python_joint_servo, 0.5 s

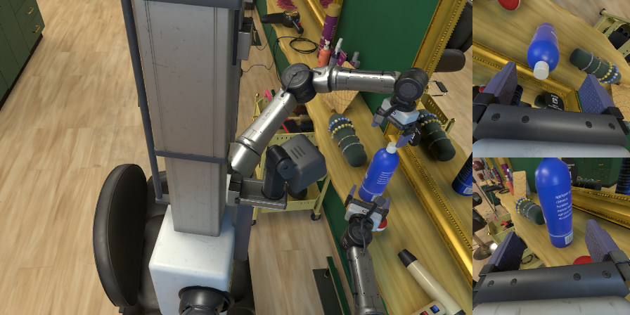R joints 85 5 -89 99 -3 -24 -93, 482 253 146, 34 94 0, 94 -34 0, 94. L joints -40 131 61 79 119 -107 -120, 513 387 305, 0 0 -100, -56 83 0, 94. Torso joints 248. Base. Camera 116 -496 1008, -6 70 -71, 99 13 5
right.servo_j([1.477, 0.090, -1.555, 1.729, -0.048, -0.414, -1.621])
right.gripper.move(0.094)
left.servo_j([-0.702, 2.290, 1.069, 1.374, 2.070, -1.860, -2.088])
left.gripper.move(0.094)
torso.move(0.248)
base.move(0.000, 0.000, 0.000)

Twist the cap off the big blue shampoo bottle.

right.servo_j([1.460, -0.066, -1.553, 1.528, -0.072, -0.444, -1.618])
left.servo_j([-0.764, 2.344, 1.059, 1.262, 2.056, -1.831, -2.156])
left.gripper.move(0.060)
